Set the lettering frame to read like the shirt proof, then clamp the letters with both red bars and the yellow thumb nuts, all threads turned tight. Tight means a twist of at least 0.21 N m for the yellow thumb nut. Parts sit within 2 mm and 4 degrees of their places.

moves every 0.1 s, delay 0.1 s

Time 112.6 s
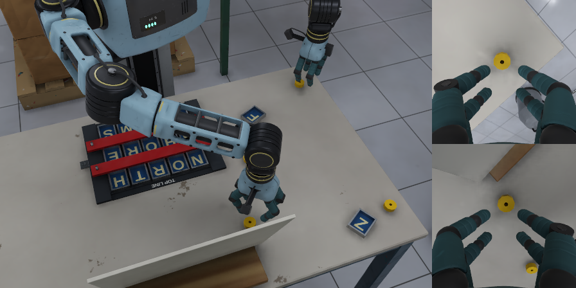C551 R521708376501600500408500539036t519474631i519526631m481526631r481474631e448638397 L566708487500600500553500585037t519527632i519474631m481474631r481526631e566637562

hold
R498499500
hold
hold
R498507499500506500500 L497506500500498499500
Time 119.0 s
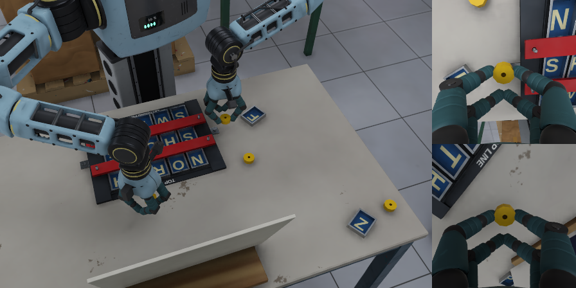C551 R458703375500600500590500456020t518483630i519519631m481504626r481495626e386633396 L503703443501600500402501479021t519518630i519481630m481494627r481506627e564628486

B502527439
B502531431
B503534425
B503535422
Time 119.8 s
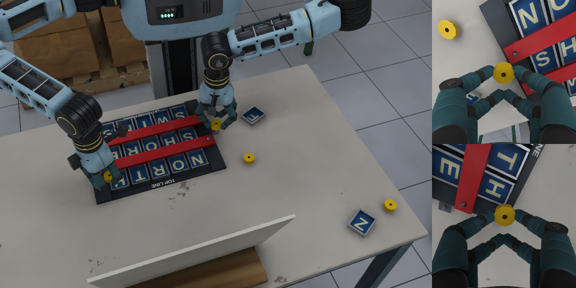C551 R431702393500600500565500424020t518483630i519519631m481504626r481495626e371633440 L499703438500600500402501519021t519518630i519481630m481494627r481506627e571628454

B502525444
B501520455
Li501524490 B501514467
Li501524490 B501508481
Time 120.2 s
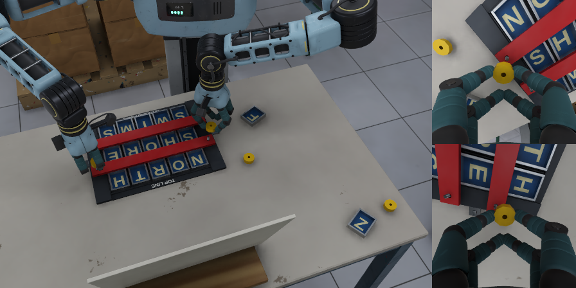C551 R422702404500600500552500414020t518483630i519519631m481504626r481495626e371633459 L496703436500600500406500535021t519518630i519481630m481494627r481506627e570628440

Li501524490
Li501524490
Li501524490
Li501524490
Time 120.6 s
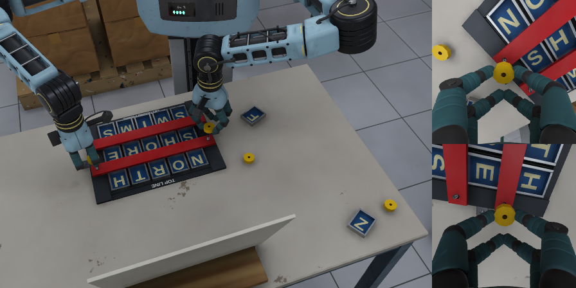C551 R420703406500600500549500413020t518483630i519519631m481504626r481495626e371633463 L495703436500600500407501538021t519518630i519481631m481494627r481506627e569628437

Li501524490
Li501524490
Li502524490
Li502524490
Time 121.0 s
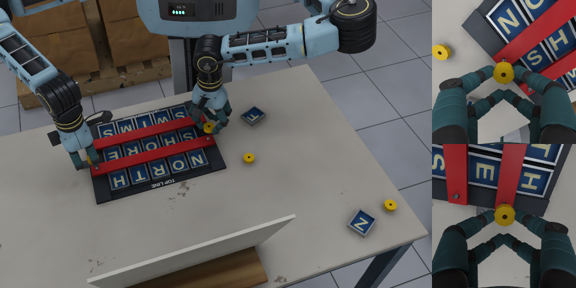C551 R419703406500600500549500413020t518483630i519519631m481504626r481495626e371633463 L495703436501600500407501538021t519518630i519481631m481494627r481506627e569628437

Li502524490
Li502524490
Li502524490
Ri499455466 Li502524490
L501500501i502524490
R500507502 L499507500i502524490
R500515504 L497516499i502524490
R500518504 L497518499i502524490
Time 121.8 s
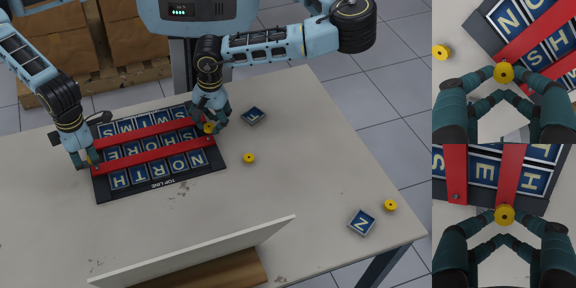C551 R420703406500600500549500413020t518483630i519519630m481504626r481495626e371633463 L495703436500600500407501538021t519518630i519481631m481494627r481506627e569628437

R500514503 L499515499i502524490
R501509501 L501508500i502524490r500492496
R501504500 L502504500i502524490
R502502499i499455467 L503503501t499486495i502525489m500509495r500490495
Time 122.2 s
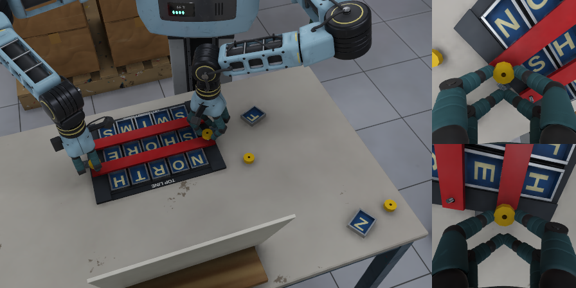C551 R419708406500600500549500413020t518483630i519519630m481504626r481495626e371635463 L494708435501600500407501538021t519518630i519481630m481494627r481506627e567631436

R502502498 L503503500t499482493i502530485m500514492r500486492
R502502498 L504503500t500479491i502534482m500518489r500482489
R503503498i499456468 L504503500t500476489i502537478m500522485r500478485
R502503499i499456468 Li502538478
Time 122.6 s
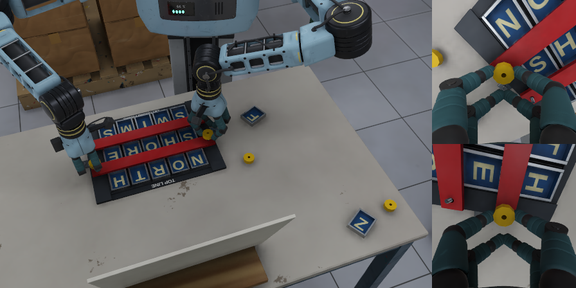C551 R419709406500600500549500413020t518483631i519518630m481504626r481495626e371635462 L495709435500600499407501538021t518518630i519481630m481494627r481505626e568631436

R501501501i499456468 L500501501t500481492i502529485m500514491r500486491
R500501502t501530484i499456468 L500502502t500479491i502533482m500517489r500483489
R500502502i499456468 L500503502t500483493i502527487m500512493r500488493
R500502502i499456468 L500502501t500486495i502522490m500507496r500493496
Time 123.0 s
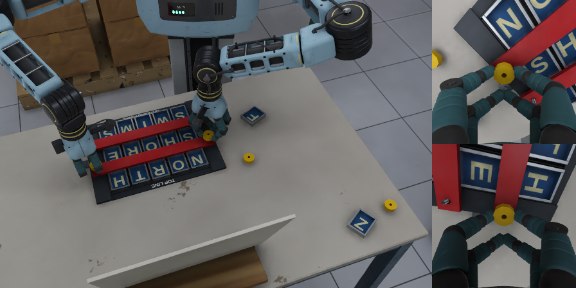C551 R420710406500600500549500413020t518482631i519518630m481504626r481495626e371636462 L495710435501600500407501538020t518518630i519482630m481495626r481505626e568632436

Ri499456468 Lt500484494i502526488m500511494r500489494
Ri499456468 Lt500480492i502531484m500516491r500484491
Ri499456468 Lt500477490i502535480m500520487r500480487
Ri499456468 Lt500475488i501539476m500523484r500477484
Ri499456468 Lt500472486i501542472m500526481r500474481
R500501503500509500500i499456468 L502501501500509500500t500471485i501543470m500528479r500473479
R499501506500531500500 L505501499500530500500i501543470
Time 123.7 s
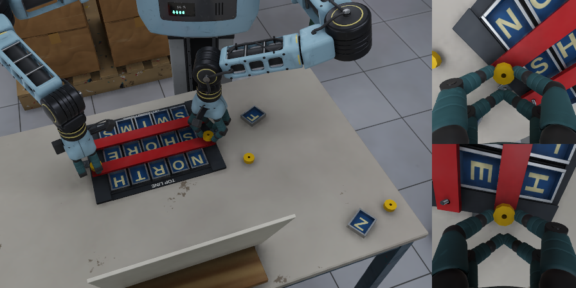C551 R420710406500600500549500413020t519483630i519518630m481504626r481495626e371636462 L495710435500600500407500538020t518517630i519482630m481495626r481505626e567632436

R499500510500552500500 L508501496500552500500i501543470e504497502
R500500512500566500500 L509500493501566500500e504496502
R502500513500571500500 L508500491501572500500e505497502
R504500512500573500500 L506500490500573500500e502498501
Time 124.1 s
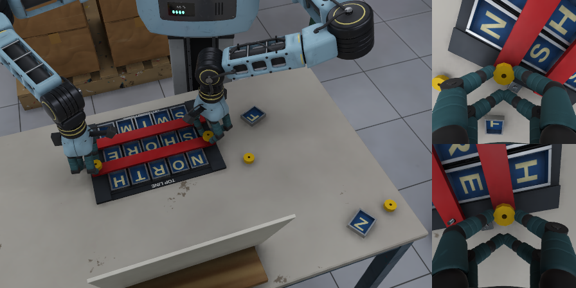C551 R419710408500600500503500400020t519483630i519518630m481504626r481495626e370636464 L496710434500600500435500576019t519518630i519482630m481495626r481504626e569631436

R506500511500573500500 L505500489500573500500i501542471e502498501
R508500510500572500500e499500499 L502500488500572500500i501542471e499497500
R510500508500572500500 L500500487500572499500i501542471e497498499
R511500506500572500500 L497500487499572500500i501542471e494500498
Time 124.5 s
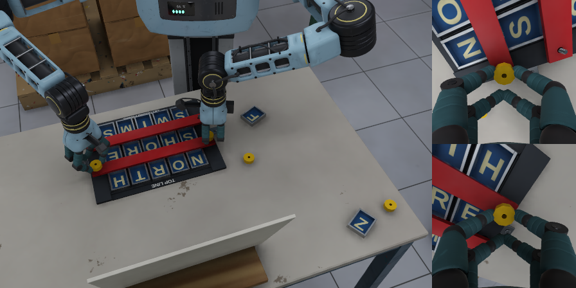C551 R421710412500600499427499432020t519483630i519518630m481504626r481495626e369636465 L497710431500600500514500599019t519518630i519482630m481495626r481504626e569630437

R512500504500573499500 L495500488499573500500i501542470e491501497
R512500501500573499500 L493500489499573500500t499470484i501541471e492501497
R512500499501573499500 L492500491499573500500i501541471e491500497
R511499496501572500500 L490500492499572500500i501541471e490500497
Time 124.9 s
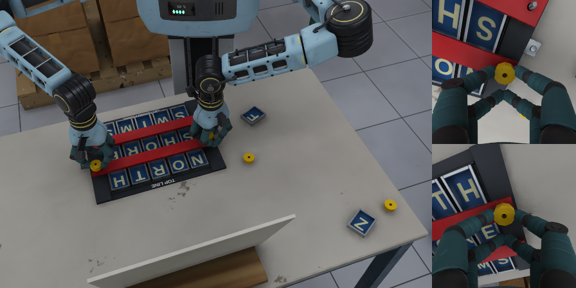C551 R424710413500600499400500510020t519482630i519518630m481504626r481495626e370636464 L495710428500600501584500555019t519519630i519483630m481495626r481504626e567631436

R509499494501572500500 L489499494499572500500i501541471e490500497
R508499493500572500500 L489499496499572500500i501541471e490502497
R506499491500573500500 L489499499499573500500e489502497
R504499490500573500500 L489499501499573500500e491499498
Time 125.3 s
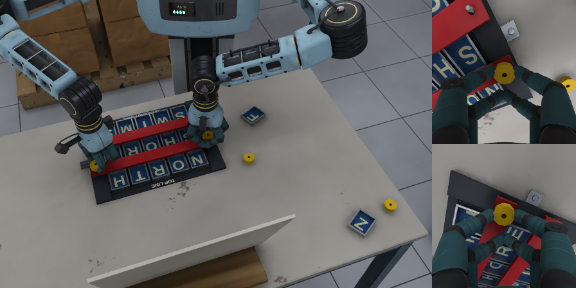C551 R428710411500600500441500581020t520482631i519518630m481504626r481495626e372637460 L492710428501600501596500474020t519518630i519483630m481495626r481504626e564631435

R501499490500573500500 L490499503500573501500e491499498
R499499490500572500500 L491499505500573501500e493498499
R496499491500572500500 L492499507500573501500e496498499
R494499492500572500500 L494499508499573501500
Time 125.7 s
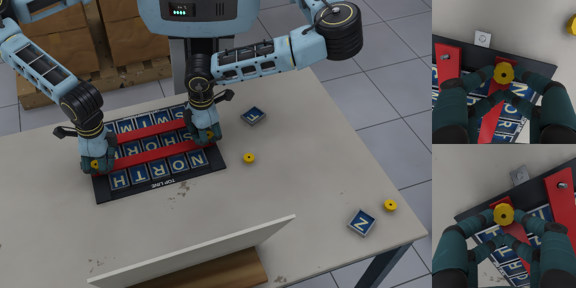C551 R428710407500600500522500598020t519482631i519518630m481504626r481495626e374637458 L490710430501600501544500410020t519517630i519482630m481495626r481504626e561631434

R492499493500573500500 L496498509499573501500
R490499495500573500500 L499498510500573501500
R489498497499573500500 L501498510500573501500e504499501
R489498500499573500500 L503498509500573500500e504496501
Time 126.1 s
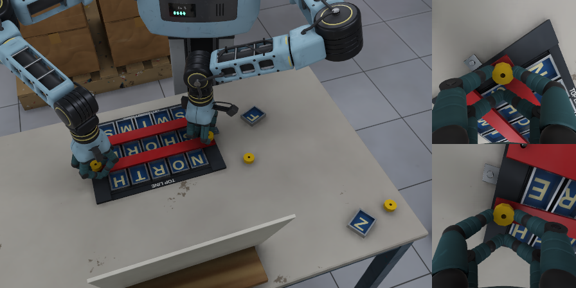C551 R426710404500600500588500548020t519482631i519518630m481504626r481495626e374638458 L490710432501600500462501407019t518516629i519481630m481495626r481504626e562631434

R490498501500565500500t499519492i500470484m500482489r500518489 L504498508500565500500t500483493i500529486m500518489r500482489e504495501
R493498502500544499500t500503499i500494498m500497498r500503498 L503499506500546500500t500497499i500505498m500503498r500497498e504496501
R498498502500514499500t500498500i500502500m500502500r500498500 L500499503500516501500t500502500i500498500m500498500r500502500
R504499501500477500500t501496500i500503500m500503500r500497500 L496499500499478501500t500504500i500497500m500497500r500504500
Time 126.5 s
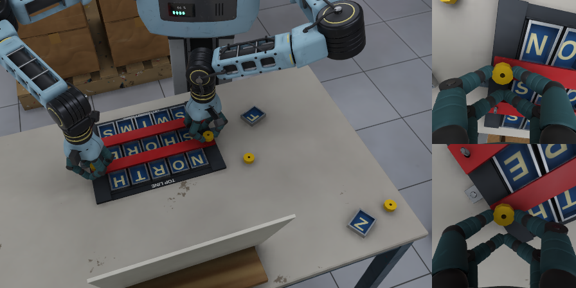C551 R423710404500600500597500475021t519481631i519519630m481505626r481494626e373638460 L491710435501600500409501458021t518517630i519479631m481494626r481505626e563630435

R509499501500448500500t500493500i500506500m500511502r500490502 L493499497499448500500t500507501i500495500m500489502r500511502
R511499502500431501500t500493500i500507500m500514503r500487503e507497493 L492499494499431500500t500508501i500495500m500487503r500514503e492503498
R512499504500425500500t500497500m500514503r500487503e505497494 L493500491500425500500t500505501i500495500m500486504r500514504e492502498
R511499507500423500500i500501500m500511503r500490503e503497496 L496499489500424501500i500499500m500490503r500510503e496501499
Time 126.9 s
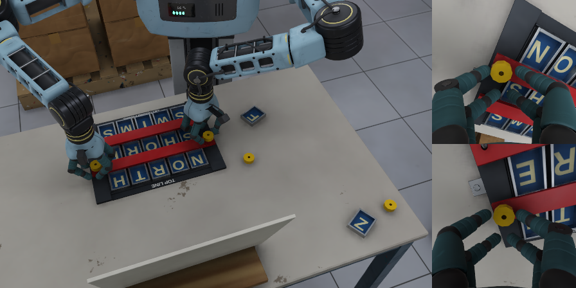C551 R424710404500600500598500518034t519474631i519525631m481514628r481486628e374638459 L490710434501600500434500425034t518524631i519474631m481485628r481514628e561630434

R510500509500423500500t500501500m500507502r500493502e502499498 L499500489499423501500i500502500r500507501e500501500
R508499511500423500500e500499500 L502499489499423500500m500496501r500504501e501502500
R505499512500424500500e497499501 L504499490499423500500e502502500
R502499513500424500500m500502500e497499504 L507499490500424500500e505501501
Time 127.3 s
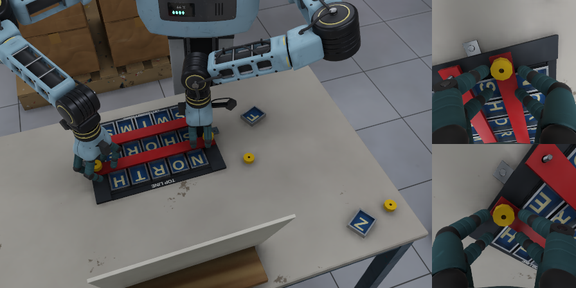C551 R428710406500600500547500588036t519474631i519526631m481524631r481476631e374637458 L488710430500600500518500402036t518526631i519473631m481476631r481525631e561631434

R500500513500424500500e497498506 L509500492500424500500m500499500e508499502
R498499513499423500500 L511500494500424500500
R495499512499424500500 L512500497499423500500
R493499510500424500500 L513500500499423500500
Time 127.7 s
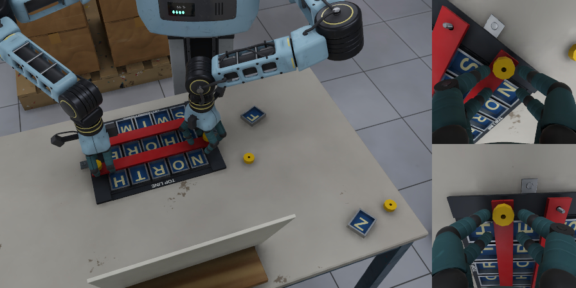C551 R428710410500600500460500592036t519474631i519526631m481526631r481475631e373637460 L491710426500600500588500453036t518526631i519474631m481474631r481526631e563630435

R491500508500424501500 L513499502499424500500e510500503
R490500505500423501500 L512499504500424500500e509498503
R489500503500423501500 L511499506500424500500e508497503
R488499500500423500500 L509500509500423500500e509499503
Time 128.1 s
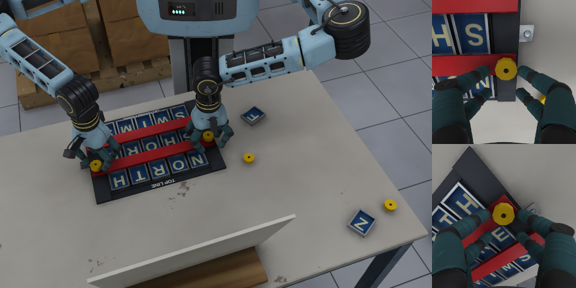C551 R425710413500600500404500526036t519474631i519526631m481526631r481475631e370637463 L495710426501600500592500540036t518526631i519474631m481474631r481526631e567631436

R489499497500424500500 L508500511499423500500e509499503
R490499495500424500500 L505500513499424500500e507501502
R492499493500424500500 L503500513499424500500e504501501
R494499491500423500500 L500500513500424500500e501502500
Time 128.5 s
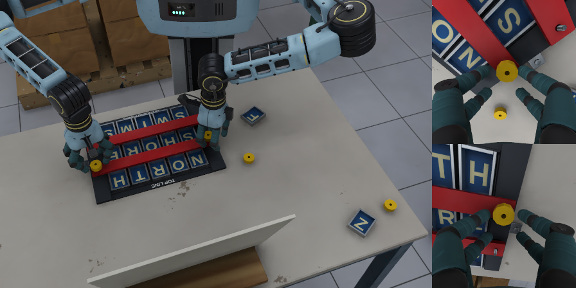C551 R421710412500600500419500441036t519474631i519526631m481526631r481475631e369637466 L497710430501600500526500597036t518526631i519474631m481474631r481526631e569630437

R496499490500423501500t500504500i500496500m500496500r500504500e504496493 L497500512500423500500t500495500i500505500m500505500r500495500e499502499
R499500489500423501500e505496490 L494500511500423500500e496503498
R501499490500433500500t500504500i500496500m500496500r500504500 L494499509499432500500t500495500i500505500m500505500r500495500e496503498
R502499494500456500500t500504500i500496500m500496500r500504500 L496499506499456500500t500498500i500502500m500502500r500498500e495502498
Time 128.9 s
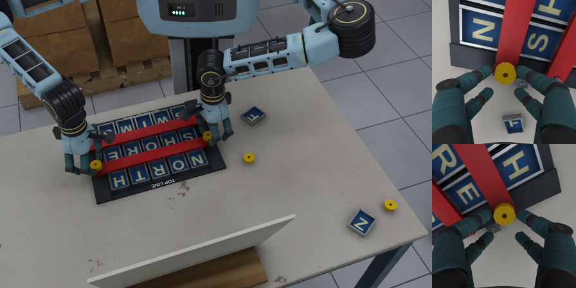C551 R419710408500600500496500400030t519477631i519524631m481524631r481477631e370636464 L497710433501600500441500580029t518522631i519477631m481477631r481523631e569631436

Ri500496500m500496500 L499499504500479500500t500495499i500508498m500509498r500491498
Rt500505499i500492498m500492498r500508498 L500500502t500488496i500518494m500519493r500481493
Rt499515494i500478491m500478491r500522491 Lt500483493i500525489m500525489r500475489
Rt499521490i500468483m500470484r500530484 L501500501t500486495i500520492m500515493r500485493
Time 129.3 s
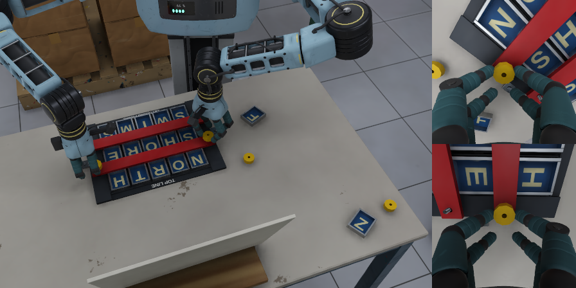C551 R419710407500600500534500406024t519480631i519521631m481519630r481482630e371635463 L495710435501600500414501552023t518519631i519481631m481486629r481513629e568631436

R501499502500501500500i500469484m500477487r500523487 L501499501499502500500t500485495i500521492r500492497
R500499504500520500500t500526486i500460474m500475483r500524483 L503499499500520500500t500477490i500534482m500520488r500481488
R500499508500544500500t500527485i500459472m500475482r500525481 L506499496500544500500t500470484i500543471m500529479r500471479
R501499511500564500500t501529485i500457471m500473481r500527480 L508500493500564501500i500543470m500529478r500472478e507497503
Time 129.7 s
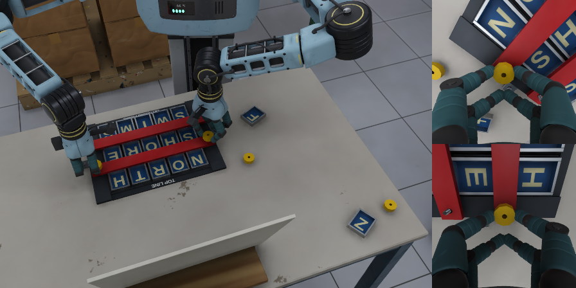C551 R419710407500600500530500404020t518483630i519519630m481505625r481495625e371635463 L495710435501600500417501556021t518518630i519481630m481494626r481505626e568631436

R502499513500573500500e496500506 L507500490500573501500t500469483i500543470r500471478e504496502
R505499512500575500500 L505499489500575500500e503496501
R507499511500576500500 L503499487500576500500e500498500
R509499509500576500500 L500499487500576500500e497498499
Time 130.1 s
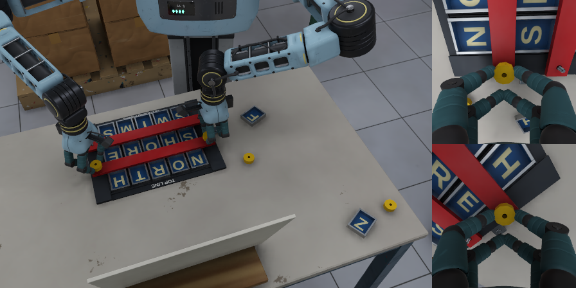C551 R420710411500600500453500412020t519483630i519519630m481505625r481495625e370635465 L497710432500600500482500598020t518518630i519483630m481495626r481505626e569630437

R511499507500576500500 L498499487500576500500e494499498
R512499504500576500500 L495499487500575500500e491499497
R512499502500576500500 L493499489500575500500e490499497
R512499499500577499500 L491499491500575500500e490500497
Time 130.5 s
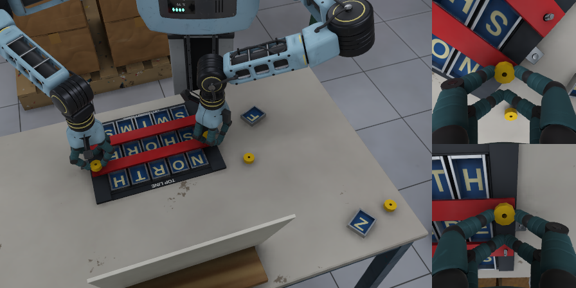C551 R423710413500600500402500481020t519483630i519519630m481505625r481495625e370635464 L496710429501600500565499576020t519519630i519483630m481495626r481505626e568630436

R511499497500577499500 L489499492500576500500e490500497
R510499494500577500500 L488499495500576501500e490501497
R508499492500576500500 L488499497499576501500e489501497
R506499491500576500500 L488499500499575501500e489501497
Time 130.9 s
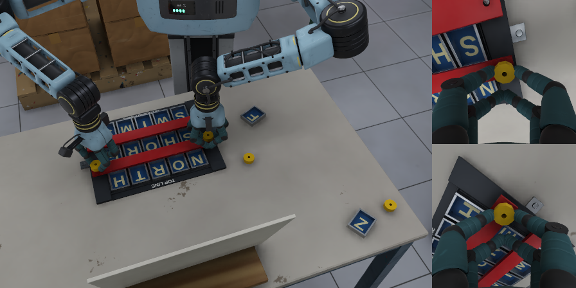C551 R427710412500600500424500565020t519482630i519518630m481505625r481495625e372636461 L493710427501600501600499497020t519518630i519483630m481495626r481505626e564630435

R504499490500576500500 L489499502499576500500e491500498
R501499489500577500500 L490499505499576500500e491500498
R498499489500577500500 L491499507500576500500e492499498
R496499490500577500500 L493499508500576500500e496497499
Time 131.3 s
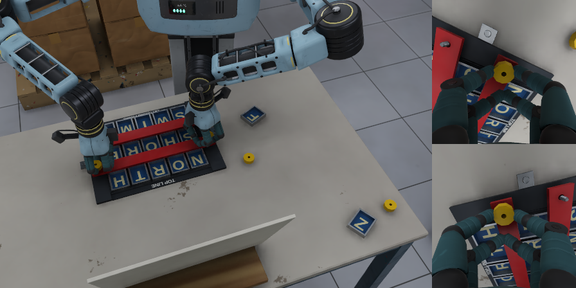C551 R429710408500600500502500600020t519482630i519518630m481505625r481495625e374637458 L490710429501600500560500420020t519518630i519482630m481495626r481505626e562630434

R493499492499576500500 L495499510500576501500e498498500
R491499494500576500500 L498499510500576501500e500498500
R490499495500576500500 L501499511500576501500t499471484
R489499498500577500500 L503499510500577501500
